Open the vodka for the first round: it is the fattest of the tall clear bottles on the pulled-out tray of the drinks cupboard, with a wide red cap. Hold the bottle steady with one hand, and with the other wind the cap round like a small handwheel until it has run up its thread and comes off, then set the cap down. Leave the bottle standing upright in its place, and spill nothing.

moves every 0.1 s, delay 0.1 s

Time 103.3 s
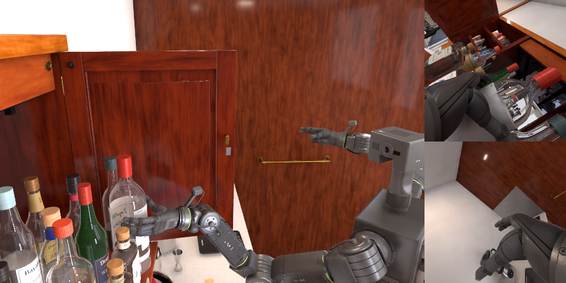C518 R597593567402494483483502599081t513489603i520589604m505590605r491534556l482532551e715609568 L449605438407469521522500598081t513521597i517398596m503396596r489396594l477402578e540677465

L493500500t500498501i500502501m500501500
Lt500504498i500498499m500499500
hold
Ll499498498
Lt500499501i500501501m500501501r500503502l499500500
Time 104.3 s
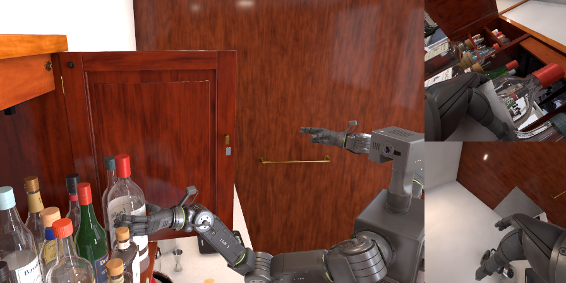C518 R597593567402494483483502599081t513489603i520589604m505590605r491534556l482532551e715609568 L446605439407469521522500598081t512515601i517407602m503407603r490408601l477402578e539676465

Lt501504497i500501500m500499500r500501501
L501499500t501479505i500504501m500499500r500501501l500501501
Lt501464507i500512503m500504501r500503501
Lt501456504i499520504m500510501r500505501l500502501
Lt502461503i499521504r500508502l500502502
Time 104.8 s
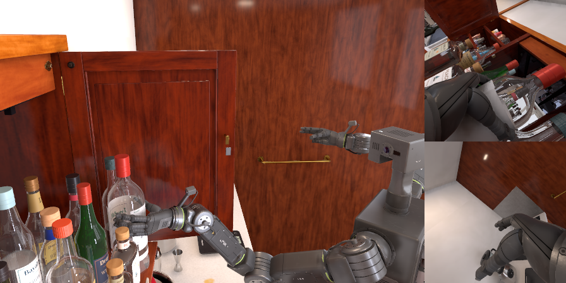C518 R597593567402494483483502599081t513489603i520589604m505590605r491534556l482532551e715609568 L446605439407469521522500598081t512511602i518410603m503411605r490411602l477403579e539676465

Li499523504m500511501r500510502
Ll500502502
L502495498l500502501
L504491499
L506485499t501462502r501509502l500504503
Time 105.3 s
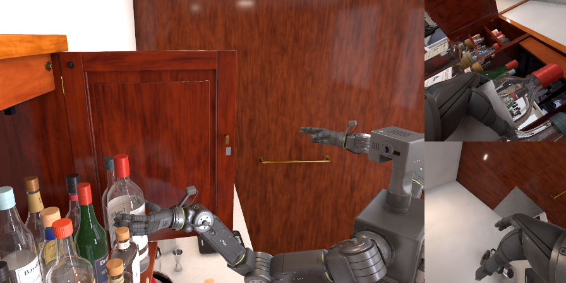C518 R597593567402494483483502599081t513489603i520589604m505590605r491534556l482532551e715609568 L446605439407470521522500598081t513511603i517410603m503411605r489411602l477405580e539676465

L508479500l500508505
L510476500
L510476501
Lt501460503i501521504r502507501l501502501
hold
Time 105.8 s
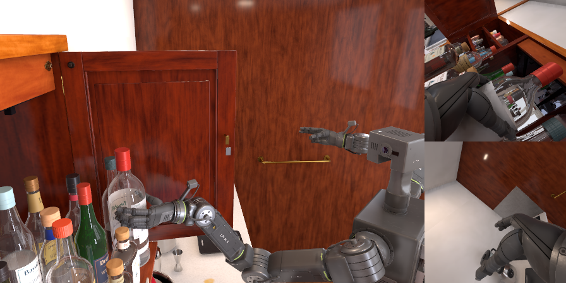C518 R597593567402494483483502599081t513489603i520589604m505590605r491534556l482532551e715609568 L448599439407470521522500598081t513513602i516411604m502412605r488413603l476410584e538672466

Lt499459503l501500500
hold
hold
L504496499500500501500
hold
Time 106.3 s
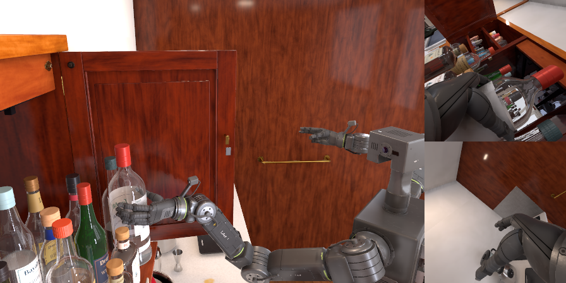C518 R596593567402494483483502599081t513489603i520589604m505590605r491534556l482532551e715609568 L448598439407470521522500598081t510513602i516411604m502412605r488412602l476407582e537672466

L508495500500501501500t503460503i502521503r502508502l500501501
L513495502500503501500
L523495503500505501500
L534494504500507501500
L545494506500510500500e508519497
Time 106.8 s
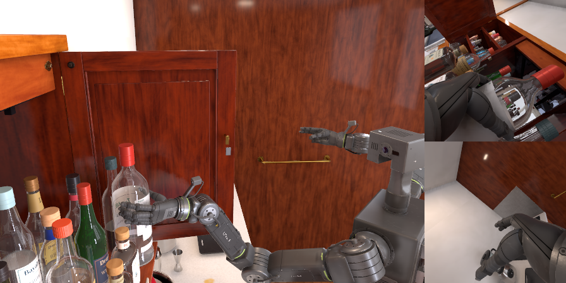C518 R596593567402494483483502599081t513489603i520589604m505590605r491534556l482532551e715609568 L451598439408469523524500597081t510513602i517411604m502412605r489412602l476407582e538673466

L553496509500513500500t505461503m502510501l499501501e508521494
L557501515500516500500e509528487
L558509521500518501500e513533484
L554521526500520501500e520539486
L549533528500522501500e526546479
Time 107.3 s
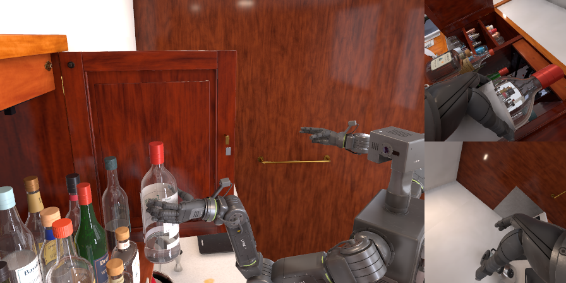C518 R597593567402494483483502598081t513489603i520589604m505590605r491534556l482532551e715609568 L470599444413469538540499592081t511512602i517411604m503411605r489412602l476406582e542683463

L541545528500522500500e533552472
L535553526499522500500e539556460
L529559523499522500500e547556453
L526563520500521500500e555553444
L524566517500520500500t505462503i500522504r500509502l500501501e562547440
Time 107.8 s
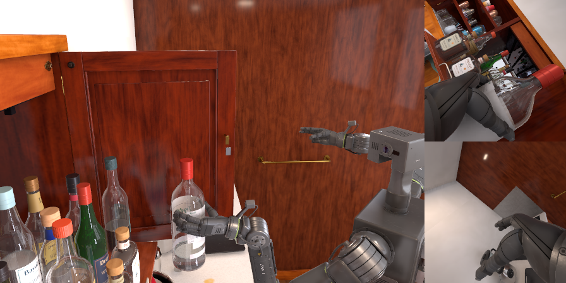C518 R597593567402494483483502598081t513489603i520589604m505590605r491534556l482532551e715609568 L487619457429469564567500574081t511512602i517411604m503411605r489412602l476406582e559707447

L523568514500518500500e567539435
L524568511500517500500e570529435
L526568509500516500500e572520439
L530566507501515500500e572510439
L534564507501514500500e570502445
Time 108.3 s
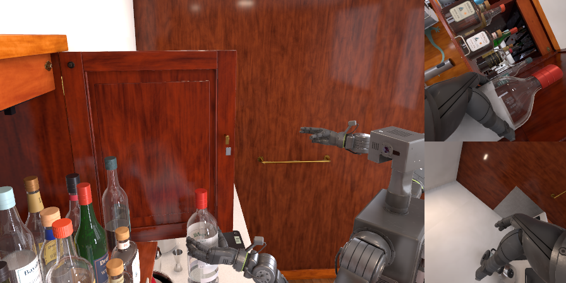C518 R597593567402494483483502598081t513489603i520589604m505590605r491534556l482532551e715609568 L496646463447469579583501556081t512512602i516411604m502411605r488412602l476406582e587719423

L540561508500513500500t504463503i501524504m501511501r502509502l499500500
L544557511500512500500
L549552515500512500500
L552547519500511500500
L553542525500511500500
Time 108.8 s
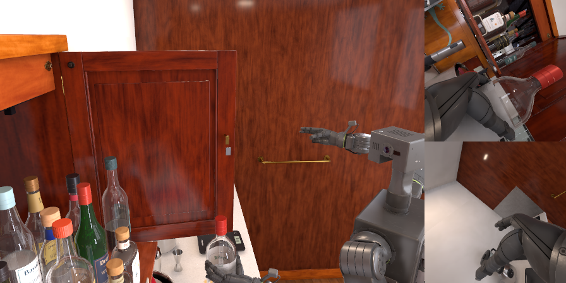C518 R597593567402494483483502598081t513489603i520589604m505590605r491534556l482532551e715608568 L512670468461469587591501542081t512512602i516411604m502412605r488412603l475406581e614716410

L552537531501511500500
L548532539501512500500
L542527547500512500500
L533521556500512500500
L524517563500512500500t503464504i502524504
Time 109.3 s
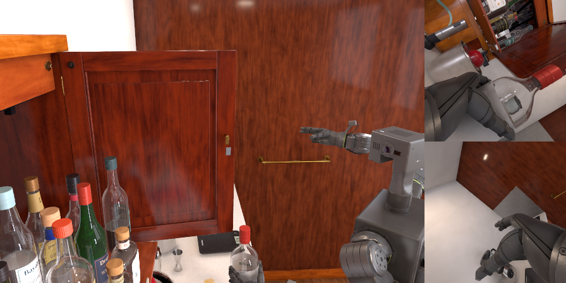C518 R597593567402494483483502599081t513489603i520589604m505590605r491534556l482532551e715608568 L531684483474469591596500528081t512512602i516411604m502412605r488412603l475406581e625713410

L514512569500511500500
L507509572500511501500
L501506573500511501500
L498504574500511501500i501522503m502509501l500499499
L495502574499511500500
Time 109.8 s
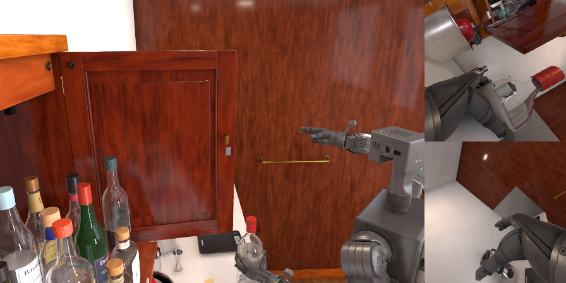C518 R597593568402494483483502599081t513489603i520589604m505590605r491534556l482532551e715608568 L535690510487468594599500514081t510514602i517412604m502413605r489413603l475406581e616719425

L493501573499510500500
L492501569499509500500
L493502562500508500500
L494504548500506500500t507463504i501521503
L496506534500504500500
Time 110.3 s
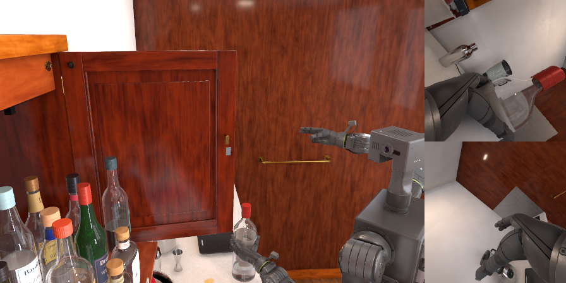C518 R597593568402494483483502599081t513489603i520589604m505590605r491534556l482532551e715608568 L533691536498469595600500502081t510514602i517412604m503413606r489413603l476406581e604721439

L498506519
L499505509
hold
L500500500
hold
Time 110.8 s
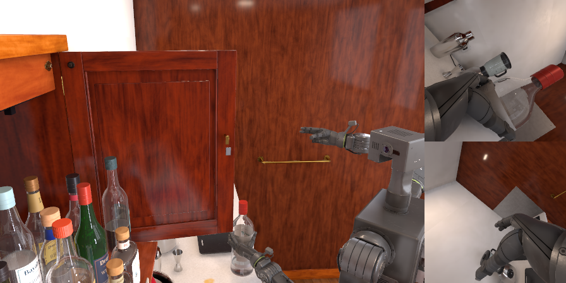C518 R597593568402494483483502599081t513489603i520589604m505590605r491534556l482532551e715609568 L532695545502469595600500498081t512513602i517411604m503412606r489412603l476406581e599721445

hold
hold
L501498499
L501500499i501523504r501509502l499499500
L501501498
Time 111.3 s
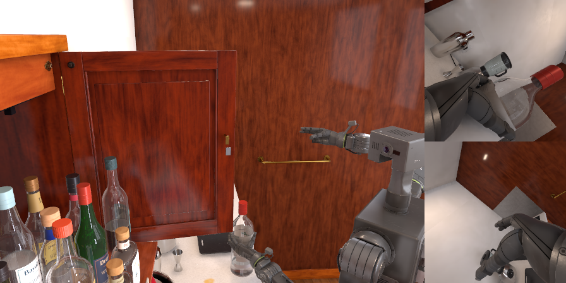C518 R597593568402494483483502598081t513489603i520589604m505590605r491534556l482532551e715609568 L532695545502469595600500498081t512513602i517411604m503412606r489412603l476405581e599721445

L501502498
L500502498t504465504m501510501l499494495
L500503499
L501503499t503465504r500508502l501502501
L501503499i501523503l501501501
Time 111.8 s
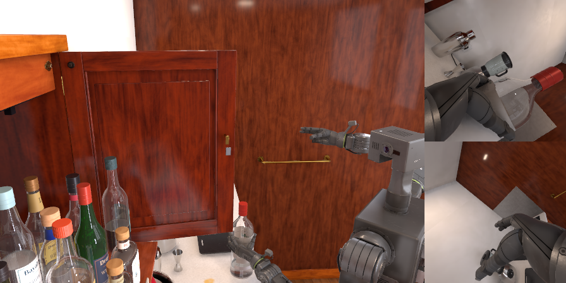C518 R597593568402494483483502598081t513489603i520589604m505590605r491534556l482532551e715609568 L531697545502469595600500498081t512513602i517411604m502412606r489412603l475401577e599721445

L501504499
L500497499t503465504r500508502l501501501
hold
hold
hold
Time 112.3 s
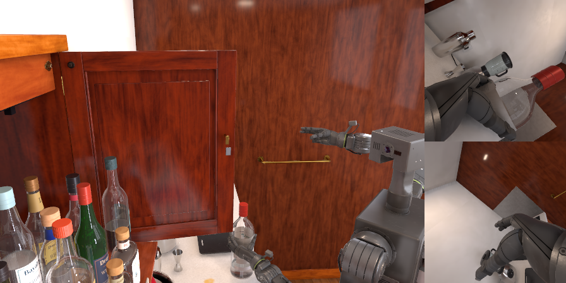C518 R597593567402494483483502598081t513489603i520589604m505590605r491534556l482532551e715608568 L532697545502469595600500498081t513513602i518412604m503413606r489413603l476404579e599721445

Lt502465504i500522503m500509500l500501501
hold
L501498499
L501499499
L501500498
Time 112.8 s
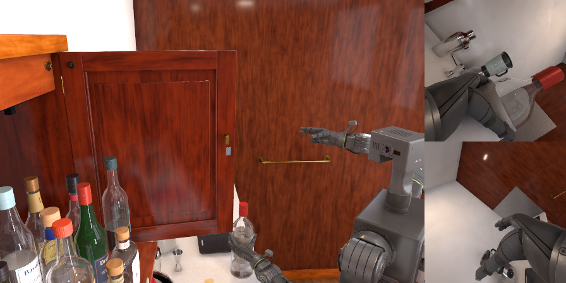C518 R597593567402494483483502599081t513489603i520589604m505590605r491534556l482532551e715609568 L532697545502469595600500498081t512514602i517412604m502413606r489413603l476404580e599721445

L500501497
L500501495
L500501494
L500501494
hold
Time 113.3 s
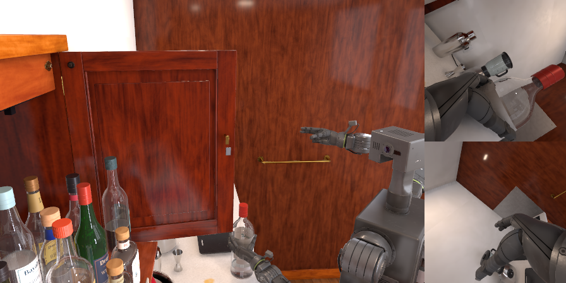C518 R597593567402494483483502598081t513489603i520589604m505590605r491534556l482532551e715608568 L532697543502469595600501498081t513514602i517412604m503413606r489413603l476405580e599721443

hold
L500500497
Lt500465504r501507501
hold
hold
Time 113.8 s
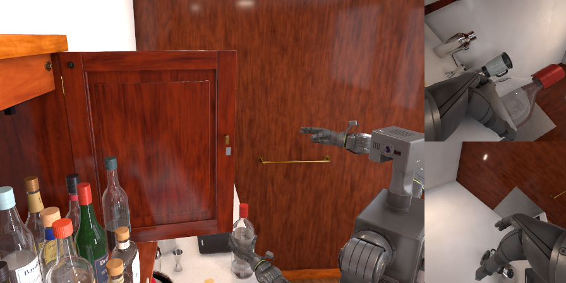C518 R597593568402494483483502598081t513489603i520589604m505590605r491534556l482532551e715608568 L532697543502469595600501498081t513514602i518412604m503413606r489413603l476405580e599721443

hold
R500500499499500500500
R501503500497500499500
R502507503493500498500
R503511505488500497500
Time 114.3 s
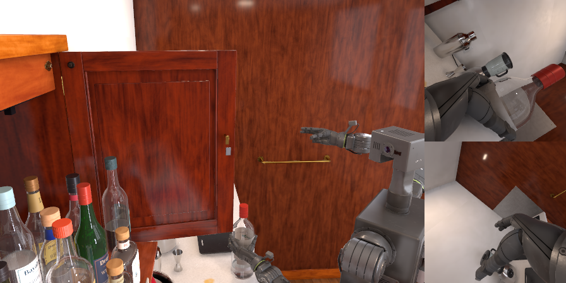C518 R598593568402494483483504598081t513489603i520589604m505590605r491534556l482532551e715609568 L532697543502469595600501498081t513514602i518412604m503413606r490413603l476405580e599721443

R505516507484500497500e506507499
R506521508479499496500e508509499
R507525508474498496500e509511499 L499500498
R507528506469497495500e510514500
R508531503464496496500e510516500
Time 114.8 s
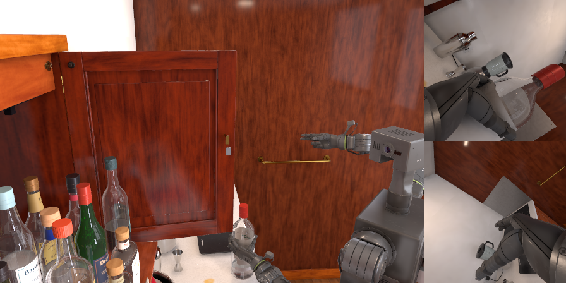C518 R600601572402494483482530594081t513489603i520589604m505590605r491534556l482532551e718613568 L532697543502469595600500498081t513514602i518412604m503413606r490413603l476405580e599721443

R508532498460494496500e510519501
R507532493456493498500e510521502
R507529487452491499500e509523503 Lt498465504m501508501
R506525482448489500500e508525504
R505518476445487502500e506527505
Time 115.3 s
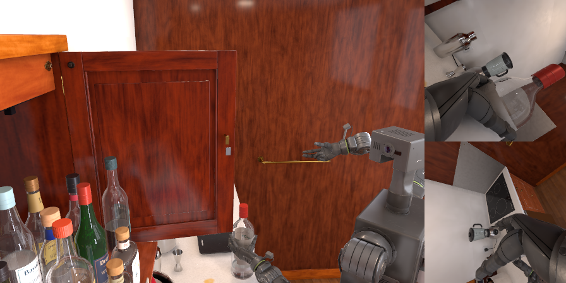C518 R603612571403489480478573565081t513489603i520589604m505590605r491534556l482532551e721620569 L532697543502469595600500498081t514514602i518412604m503413606r490413603l476405580e599721443

R503511472442485504500e502528507
R502502470440484506500e501529508
R502493471438483507500e498531510
R502485473436482507500e495530511
R501479477435482507500
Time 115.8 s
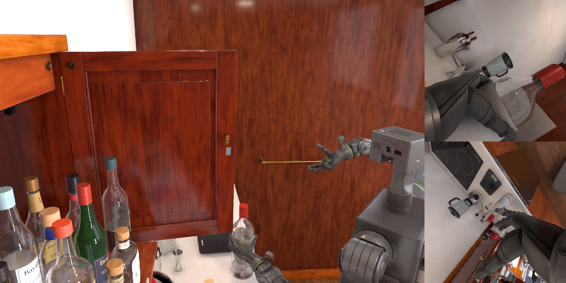C518 R605616562408467479468594490081t513489603i520589604m505590605r491534556l482532551e723630571 L532697543502469595600500498081t514514602i518412604m504413606r490413603l476405580e599721443

R500474483434482507500
R498471490433482506500
R495471497433482503500e481526516
R491473503434482501500e478524517 Le500497500
R487478508436482498500e476520517 Le500499500
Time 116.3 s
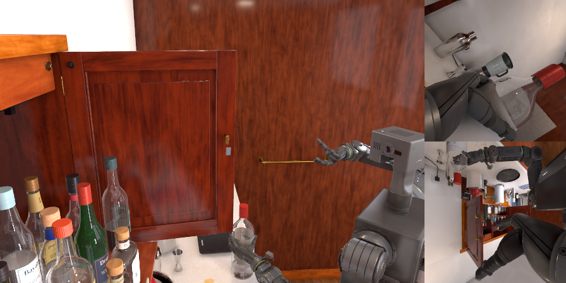C518 R605605557414448501477537410081t513489603i520589604m505590605r491534556l482532551e717643577 L532697543502469595600500498081t513514602i518412604m504413606r490413603l476405580e599720443

R482484510438482495500e475516517
R478490511441482491500e474512516
R473497511444482488500e473507515
R470503509447482485500e473504514
R468508505451483483500e475502513
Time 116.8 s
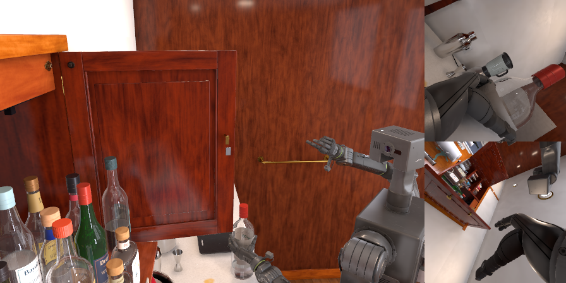C518 R597601562407466516499458409081t513489603i520589604m505590605r491534556l482532551e706648583 L532697543502469595600500498081t513514602i518412604m504413606r490413603l476405580e599720443

R468513501454483481500e474499511
R468516497458484480500e475497510
R469518493463485480500e476495509
R471519490467486480500e478493508
R474520488471487481500e481494507
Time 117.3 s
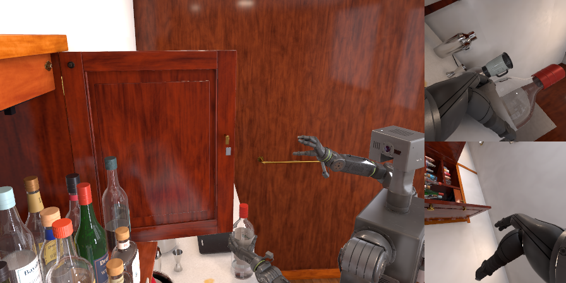C518 R584608562400499505498414449081t513489603i520589604m505590605r491534556l482532551e697647587 L532697543502469595600500498081t513514602i518412604m504413606r490413603l476405580e599721443

R477519487474488482500e482493506
R481518487478489483500e485493505
R484516488482491485500
R487513489485493488500
R490510490489495491500
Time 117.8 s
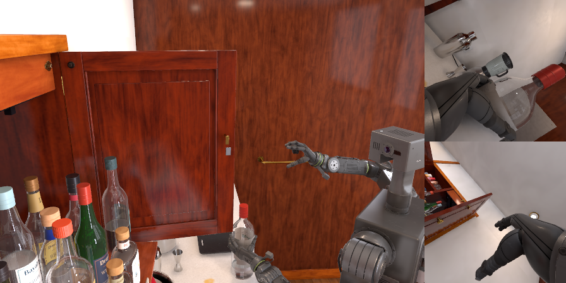C518 R576616557403521486483404477081t513489603i520589604m505590605r491534556l482532551e691644589 L532697543502469595600500498081t513514602i518412604m504413606r490413603l476405580e599721443

R493507492492496493500
hold
hold
hold
hold
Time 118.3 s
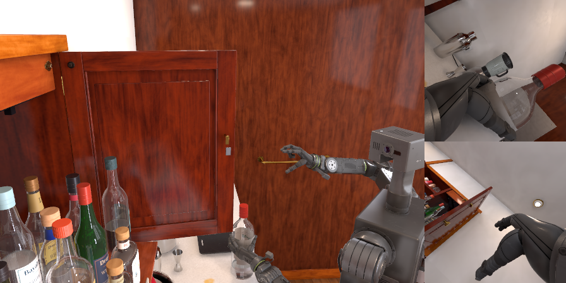C518 R574618555406527480476404485081t513489603i520589604m505590605r491534556l482532551e690643590 L532697543502469595600500498081t513514602i518412604m504413606r490413603l476405580e599721443

hold
hold
hold
R499499496
hold
hold
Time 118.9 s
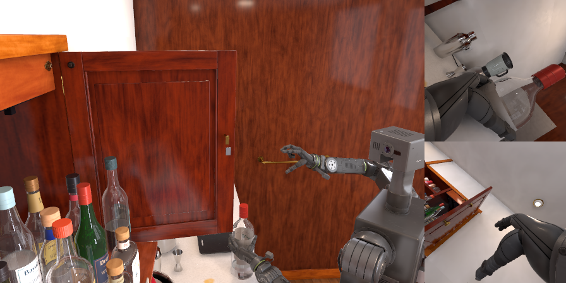C518 R574618555406527480476404485081t513489603i520589604m505590605r491534556l482532551e689643590 L532697543502469595600500498081t513514602i518412604m504413606r490413603l476405580e599721443

hold
hold
R498500499499499498500t500504501i500495501m500496500
R496501500499499496500t500507501i500492501m500492500
R491504503497498492500t500511501i500488501m500488500
R486506505496497488500i500493500m500488500
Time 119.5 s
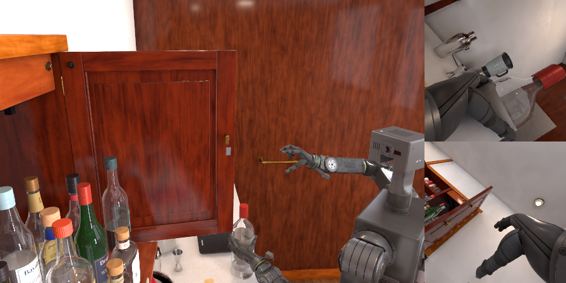C518 R573619555407529479474405485076t513495604i520582605m505584605r491534556l482532551e689642590 L532697543502469595600500498081t513514602i518412604m504413606r490413603l476405580e599721443

R481509508495496483500t500511500i500491500m500489500
R478511509494496480500t500505500i500496500m500495500
R476513509493496479500t500505500i500496500m500497500
R475513509493497478500t500506500m500497500r500500499l500501499
R475513508493498478500t501517499i500493500m500492499r500500498l501501498
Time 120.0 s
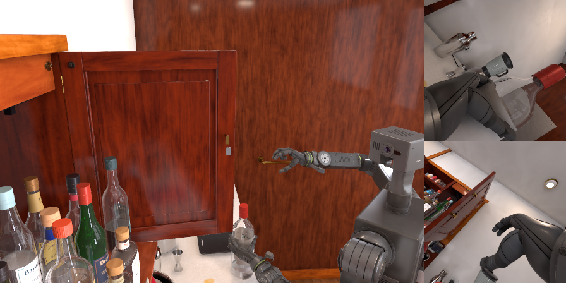C518 R565624558417548471453412491054t513506605i520573605m505572605r491534556l482532551e682634590 L532697543502469595600500498081t513514602i518412604m504413606r490413603l476405580e599721443

R475513506493500478500t500503500i500498500m500498500r500500499l501500500
R475514504493501478500t500496500i501500500m500502500r500500501
R475514503493502477500t499492500i500502500r500500501l500500501e473463491
R475514501493503477500e471464489
R476513500493505477500i500501500e470464487
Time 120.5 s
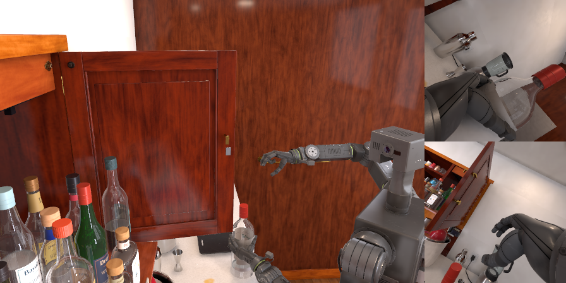C518 R556630560435567464428430498050t513508604i520570606m505571605r492534556l482533550e672620587 L532697543502469595600500498081t513514602i518412604m504413606r490413603l476405580e599721443

R476513498494506478500e469464484
R477513496494506478500e468467483 Lt500465504m499509500r500508502
R477514495495507478500e466472482
R478514494495508478500e465477482
R478515493495509479500e464482482
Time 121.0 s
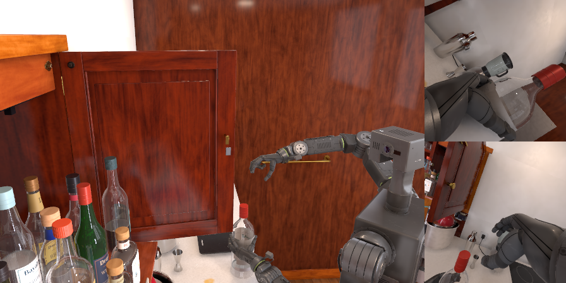C518 R548636560454580462412453508051t512508604i520571606m505571605r492534556l482533550e663610583 L532697543502469595600500498081t513514602i518412604m504413606r490413603l476405580e599721443

R478515493495509479500
R479515492495509479500
R479515491496509479500e462492481
R481514490496509481500
R483513491497508483500
